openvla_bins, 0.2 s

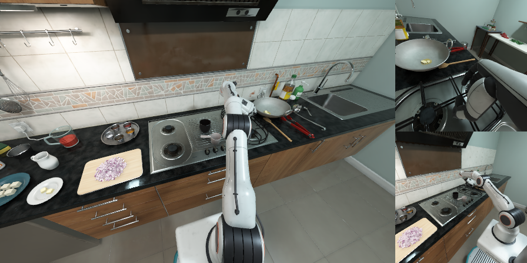R 364 -132 1022, 19 44 88, 88 31 -35, 23, tips 24 35 155, 24 97 156, 9 62 105, -14 57 94, -30 56 85. Base. Head -16 42. Camera 679, 0 -74 -67

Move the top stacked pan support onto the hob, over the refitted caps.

128 134 132 128 128 128 43 128 128 128 128 128 128 128 128 128 128 128 128 128 128 128 128 128 128 128 128
